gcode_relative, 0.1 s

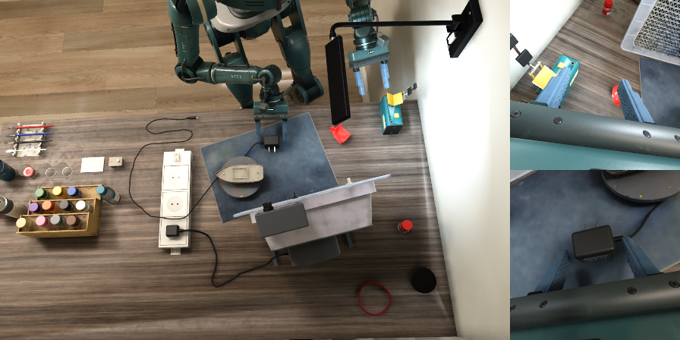R 399 -159 780, 63 -32 -71, -44 -90 1, 74. L 458 168 924, 80 -15 -58, -19 -98 0, 68. Base. Camera 899 -366 2039, -32 8 -94, 44 89 -7

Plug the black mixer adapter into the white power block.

T1 G91 G1 X0.0 Y0.0 Z0.0 A0.0 B0.0 C0.0 S33.6
